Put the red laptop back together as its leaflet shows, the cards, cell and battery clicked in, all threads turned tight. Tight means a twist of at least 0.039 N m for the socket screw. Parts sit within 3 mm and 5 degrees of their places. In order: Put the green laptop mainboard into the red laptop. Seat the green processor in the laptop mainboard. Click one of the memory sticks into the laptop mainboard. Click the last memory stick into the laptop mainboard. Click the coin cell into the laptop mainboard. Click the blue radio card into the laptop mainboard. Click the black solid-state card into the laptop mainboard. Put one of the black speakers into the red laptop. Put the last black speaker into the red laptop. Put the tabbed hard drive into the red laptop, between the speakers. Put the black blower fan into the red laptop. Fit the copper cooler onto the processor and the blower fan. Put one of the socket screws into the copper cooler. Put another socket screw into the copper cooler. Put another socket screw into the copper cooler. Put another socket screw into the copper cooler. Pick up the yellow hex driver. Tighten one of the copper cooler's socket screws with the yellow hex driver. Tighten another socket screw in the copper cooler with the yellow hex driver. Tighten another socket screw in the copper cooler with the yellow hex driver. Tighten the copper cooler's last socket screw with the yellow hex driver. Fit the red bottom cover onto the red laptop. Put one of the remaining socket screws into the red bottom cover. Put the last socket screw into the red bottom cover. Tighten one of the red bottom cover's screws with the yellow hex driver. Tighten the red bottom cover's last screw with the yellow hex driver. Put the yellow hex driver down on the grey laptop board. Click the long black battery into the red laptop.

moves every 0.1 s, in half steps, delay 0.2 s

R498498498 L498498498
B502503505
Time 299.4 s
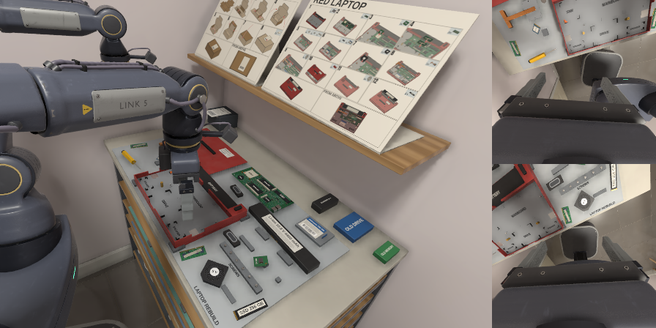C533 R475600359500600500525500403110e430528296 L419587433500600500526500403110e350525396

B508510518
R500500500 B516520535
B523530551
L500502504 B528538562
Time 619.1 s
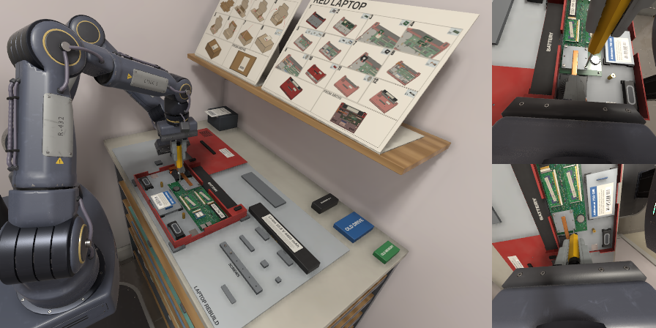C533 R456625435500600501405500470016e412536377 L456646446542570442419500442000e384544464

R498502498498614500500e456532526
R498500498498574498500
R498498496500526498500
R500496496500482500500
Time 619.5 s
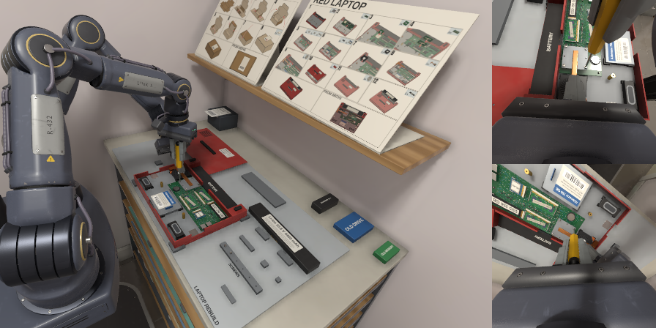C533 R455625435500600500409500541016e404541381 L456646446542570442419500442000e384544464

R502492496500452500500
R502492498498418500500
R502494498500392500500
R502496498500380500500
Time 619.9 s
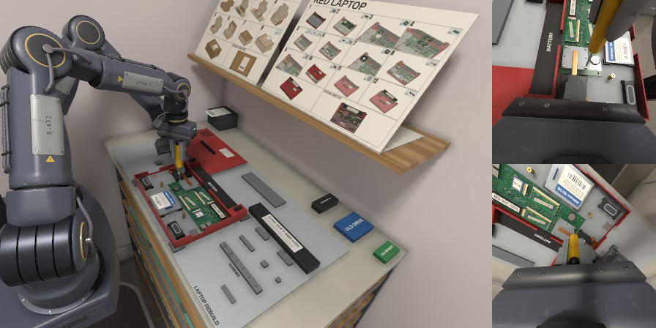C533 R456624435500600500401500511016e407539379 L456646446541570442419500442000e384544464

R500496498500378500500
R500498500500374500500e541484483
R500498500500374500500
R500498500500376500500
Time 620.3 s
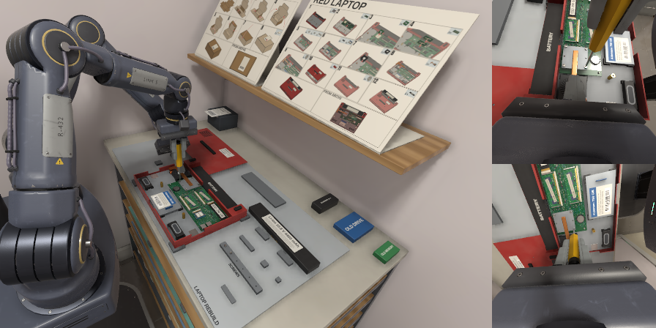C533 R456623435500600500428500431016e416534374 L456646446541570442419500442000e384544464

R500498498500374500500
R500498498500378500500
R500500500500378500500
R500498500500376500500
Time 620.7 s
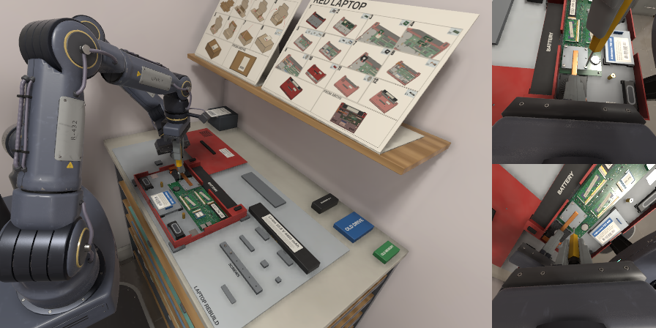C533 R456623435500600500509500400016e425532370 L456646446541570442419500442000e384544464

R498498500500376500500e537498489
R498498498500376500500
R498500498500376500500
R498500498500374500500
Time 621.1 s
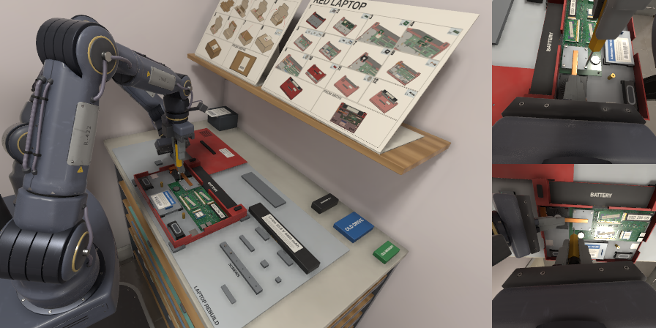C533 R456623436500600500583500444016e434531368 L456646446541570442419500442000e384544464

R498498498500374500500
R498498498500378500500
R498498496500376500500e530506494
R498498496500376498500
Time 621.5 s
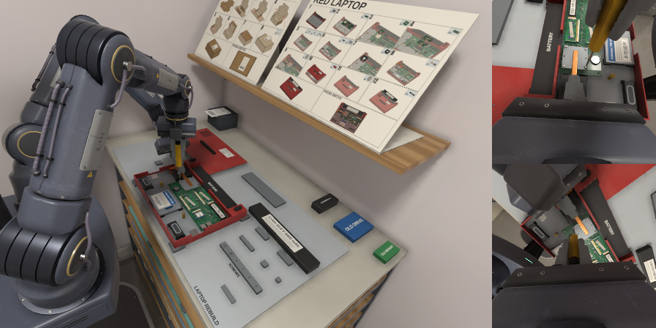C533 R456623436500600500595500530016e443532365 L456646446541570442419500442000e384544464

R498498496500376498500
R498500496500374500500
R500500496500378500500
R500500496500376500500
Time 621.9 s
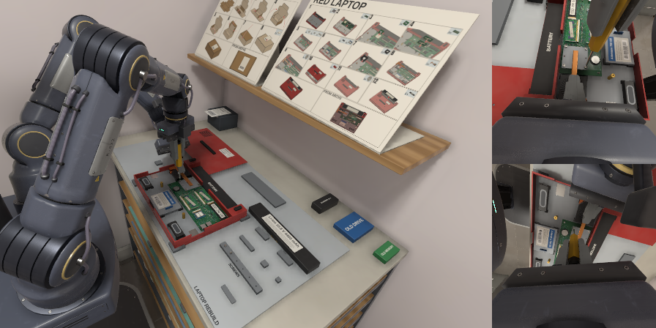C533 R455623435500600500536500593016e449533363 L456646446541570442419500442000e384544464

R500498496500376500500
R500498496500378500500
R500498496500376500500
R500500496500376500500
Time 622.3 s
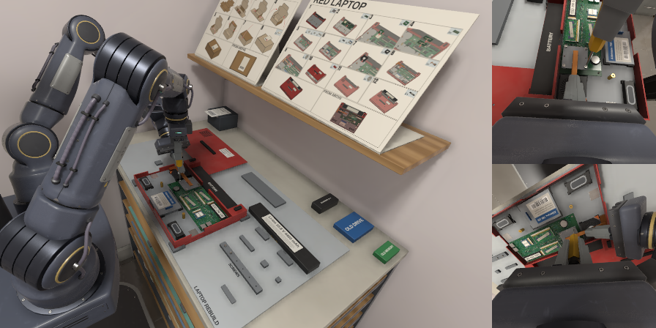C533 R455623435500600500450500587016e457536362 L456646446541570442419500442000e384544464

R500502498500386500500
R500506498500424500500e516510501
R500508498
R500506498500494500500
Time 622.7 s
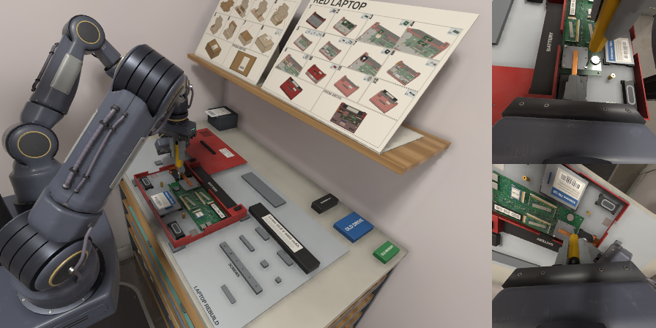C533 R456624435500600500404500529016e462539361 L456646446541570442419500442000e384544464

R500502498500500500500
hold
hold
R500502498500548500500
R498502498500596500500
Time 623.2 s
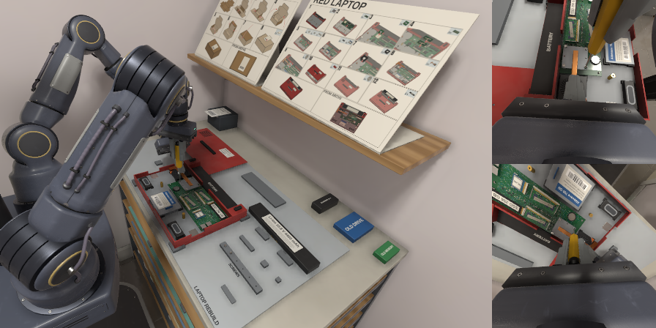C533 R455625435500600500404500526016e462539361 L456646446541570442419500442000e384544464

R498502498500622500500
R498502498500624500500
R498502500500622500500
R498502500500624500500
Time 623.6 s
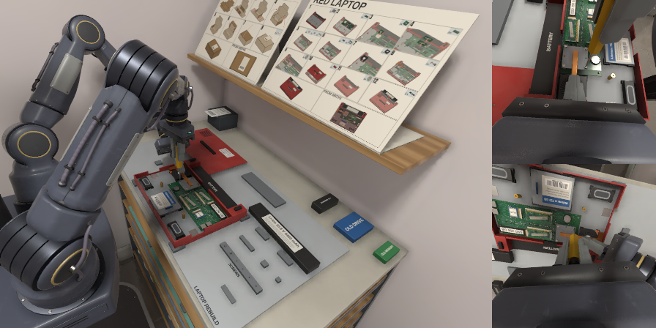C533 R455625435500600500438500579016e457536362 L456646446542570442419500442000e384544464

R500502500500624500500
R500502500500624500500e461488511
R500502500500622500500
R500502498500624500500
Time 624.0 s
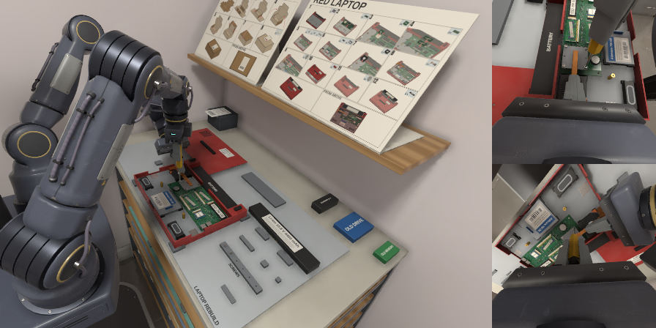C533 R455625435500600500519500598016e450534364 L456646446542570442419500442000e384544464

R502502498502622500500
R502502498500622500500
R502502498500624500500
R502502498500624500500
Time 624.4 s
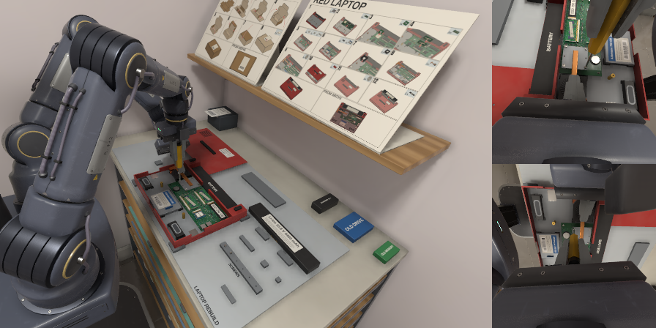C533 R455625436500600500587500549016e443532366 L456646446542570442419500442000e384544464

R502502498500622500500e455498516
R502502498500624500500
R500502496500622500500
R500502496500622500500
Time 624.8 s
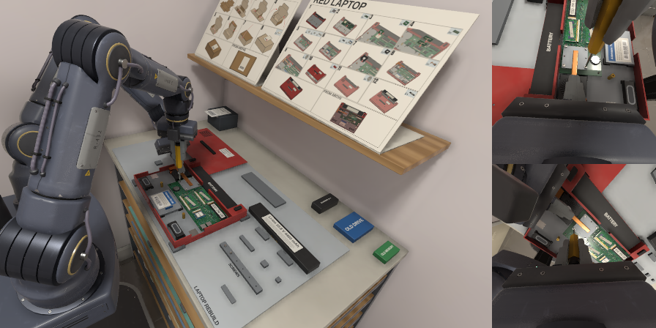C533 R456625436500600500594500465016e435532368 L456646446542570442419500442000e384544464

R500502496500624500500
R500502496500620500500
R500502496500622500500
R500502496500624500500
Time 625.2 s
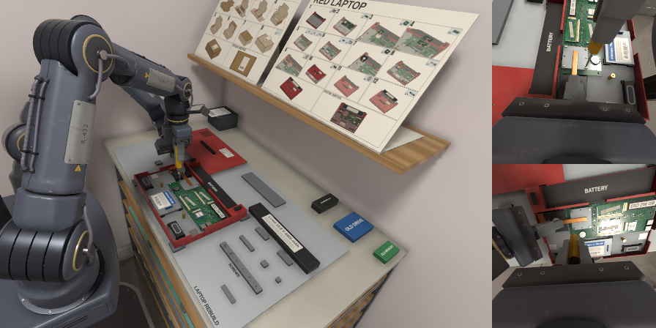C533 R456625435500600500535500406016e427532371 L456646446542570442419500442000e384544464

R500502496500624500500e450512522
R500502496500622500500
R498502496500624498500
R498502496500620498500
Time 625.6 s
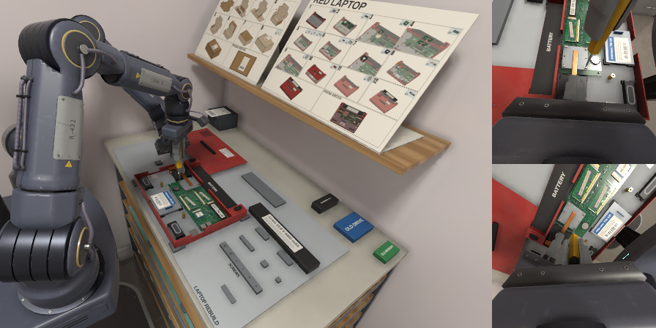C533 R456625435499600500451500413016e418534374 L456646446541570442419500442000e384544464

R498502496500622500500
R498502496500624500500
R498502496500624500500
R498502498500614500500
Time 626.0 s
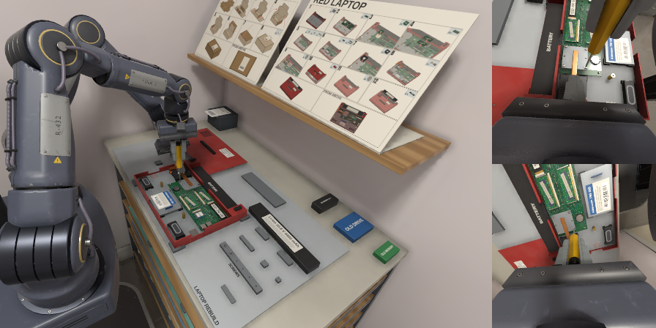C533 R456625435500600500402500480016e409538378 L456646446542570442419500442000e384544464

R498500498498576500500
R498498498498528498500
R500496496500484498500e498502500
R502492496500452500500
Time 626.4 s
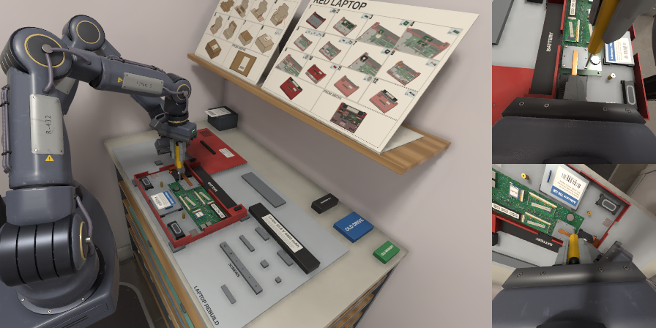C533 R455625435500600500409500541016e404541381 L456646446542570442419500442000e384544464

R502492496500418500500
R502494498500392500500
R500496500500380500500
R502496500500376500500
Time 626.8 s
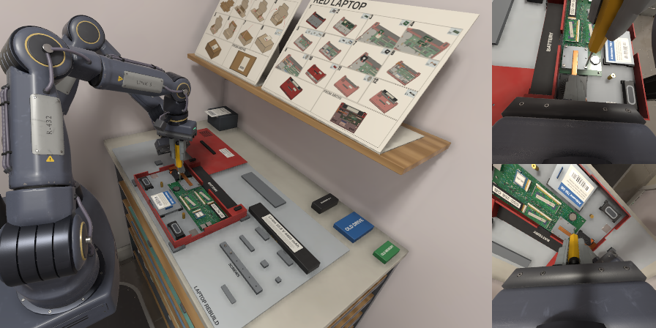C533 R456624435500600500400500501016e409538378 L456646446541570442419500442000e384544464

R502498500500374500500
R500498498500376500500e541486485
R500498498500376500500
R500498498500376500500
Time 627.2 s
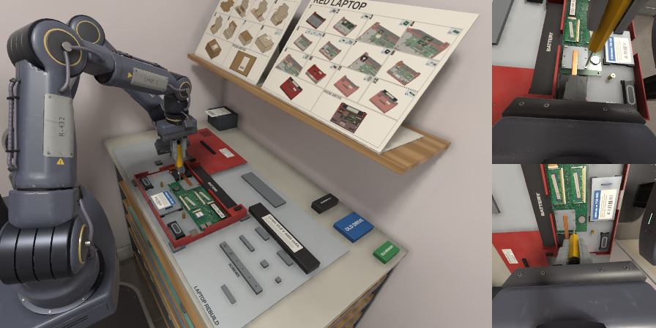C533 R456624435500600500436500423016e418534373 L456646446541570442419500442000e384544464

R500500500500376500500
R500498500500378500500
R498498500500374500500
R498498498500376500500
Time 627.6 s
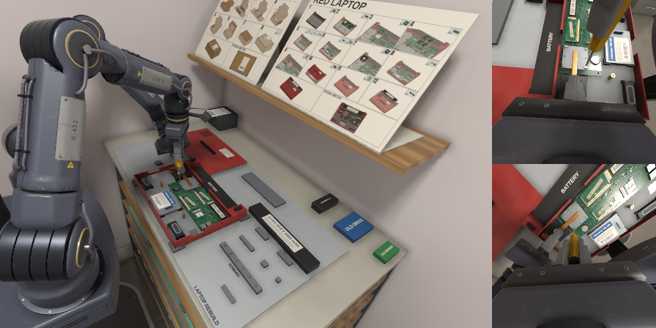C533 R456624435500600500519500402016e427532370 L456646446541570442419500442000e384544464

R498498498500374500500
R498500498500374498500e533502491
R498500498500374498500
R498498498500374500500
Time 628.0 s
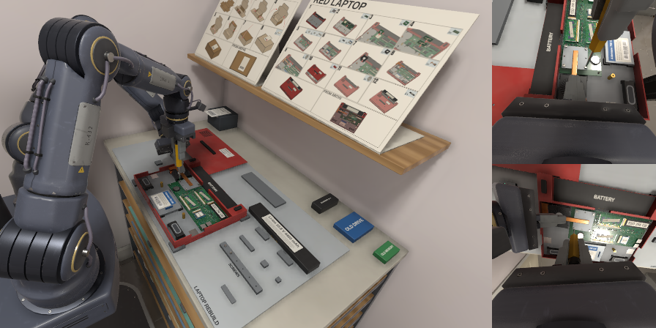C533 R456623436500600500589500454016e436531367 L456646446541570442419500442000e384544464

R498498498498376500500
R498498498500376500500
R498498496500376500500
R500498496500376500500
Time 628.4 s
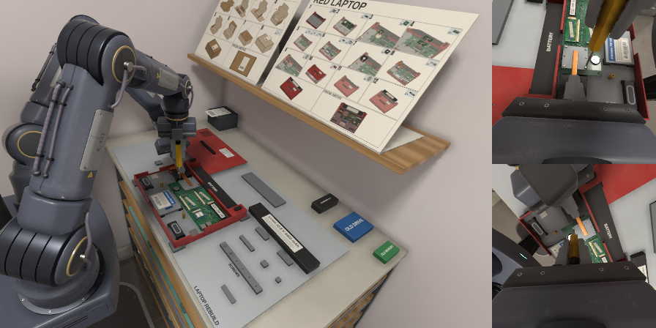C533 R455624436500600500591500541016e444532365 L456646446541570442419500442000e384544464

R498500496500376500500e530508494
R498500496500378500500
R498500496500374500500
R500498496500376500500
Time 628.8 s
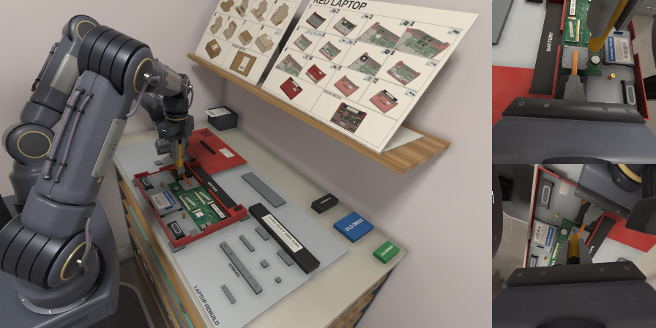C533 R455624435500600500526500597016e451534363 L456646446541570442419500442000e384544464

R502498496500376500500
R502498496500376500500
R500500496500376500500
R500502498500386500500
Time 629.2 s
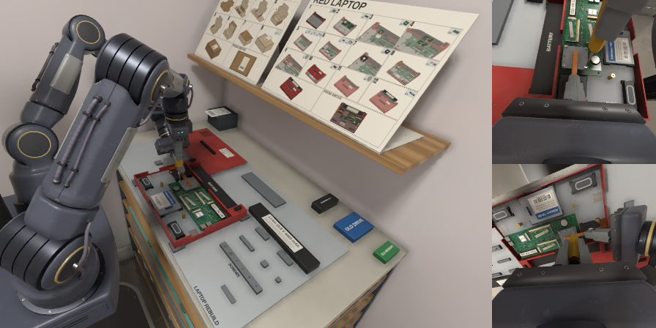C533 R455623435500600499440500580016e458537362 L456646446541570442419500442000e384544464

R500506498500426500500
R500508498502472500500
hold
R500502498500500500500
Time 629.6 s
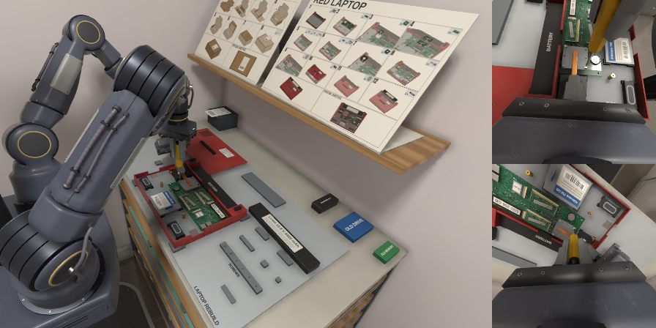C533 R456624435500600500404500527016e463539361 L456646446541570442419500442000e384544464

hold
hold
R498502498500548500500e482490503
R498502498500596500500
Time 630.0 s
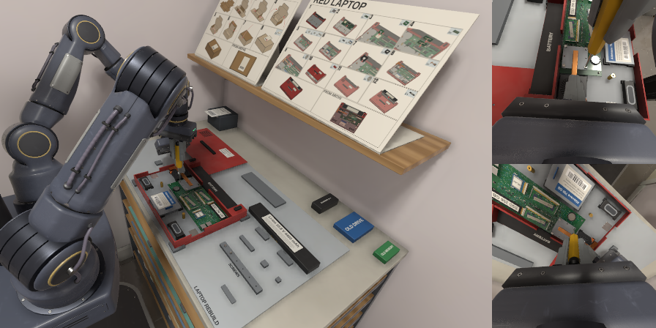C533 R456625435500600500404500527016e463539361 L456646446541570442419500442000e384544464

R498502498500618500500
R498502498500622500500
R498502500500622500500
R498502500500622500500
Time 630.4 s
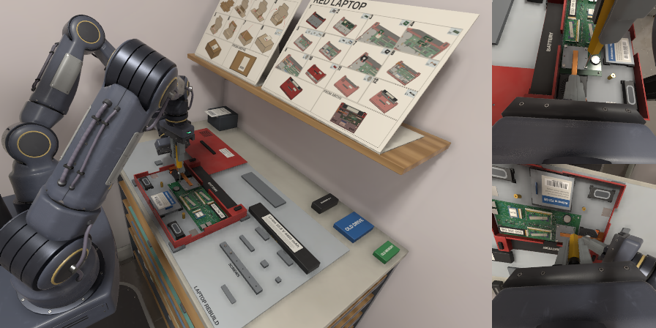C533 R455625435500600500439500579016e457536362 L456646446542570442419500442000e384544464

R498502500500622500500
R500502500500622500500
R500502500500620500500e461490511
R500502498502624500500
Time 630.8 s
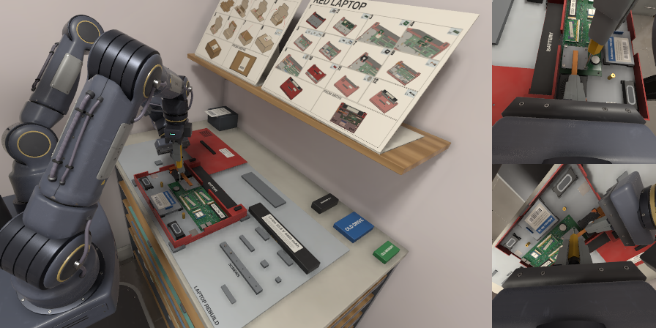C533 R455625435500600500519500598016e450534364 L456646446542570442419500442000e384544464

R500502498502624500500
R502502498500622500500
R502502500500622502500
R502502498500624500500
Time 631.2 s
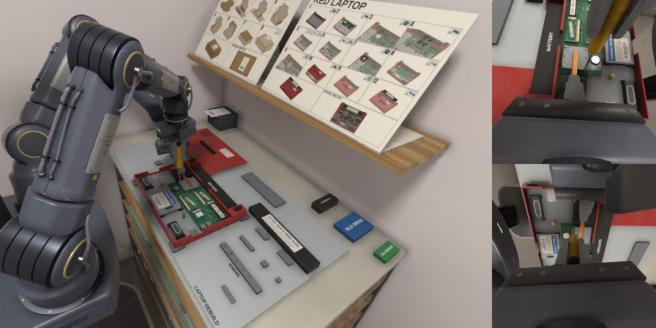C533 R455625435500600500587500549016e442532366 L456646446542570442419500442000e384544464

R500502498500622500500e457498516
R500502498500624500500
R500502496500624500500
R502502496500624500500
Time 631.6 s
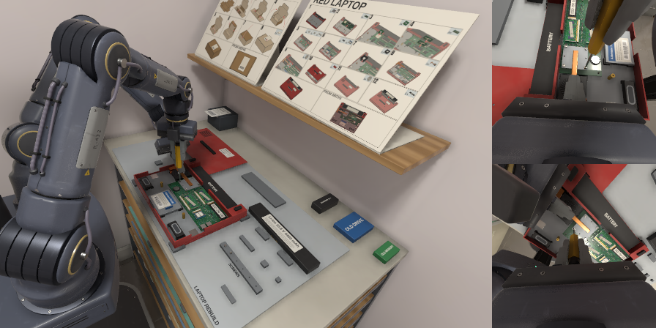C533 R456625436500600500594500466016e435532368 L456646446542570442419500442000e384544464

R500502496500622500500
R500502496500622500500
R500502496500622500500e451508518
R500502496500624500500
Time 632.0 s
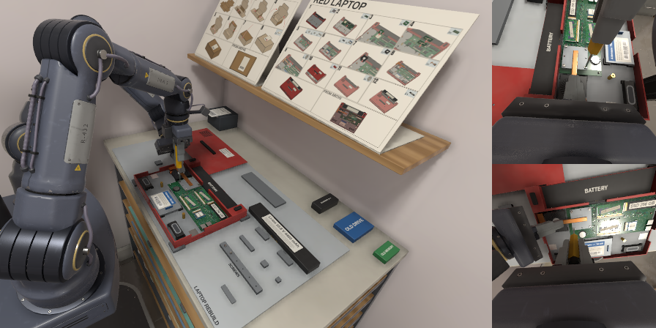C533 R456625435500600500535500406016e427532371 L456646446542570442419500442000e384544464

R498502496500622500500
R498502494500622500500
R498502494500620500500
R498502496500622500500
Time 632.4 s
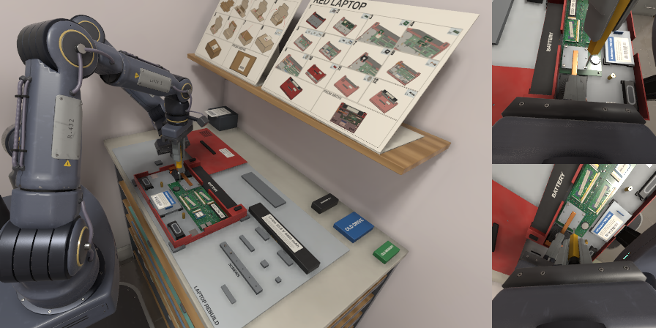C533 R456625435500600500451500413016e418534374 L456646446542570442419500442000e384544464

R498502496500620500500
R498502496500624500500e450528526
R498502498500622500500
R498502498498616500500
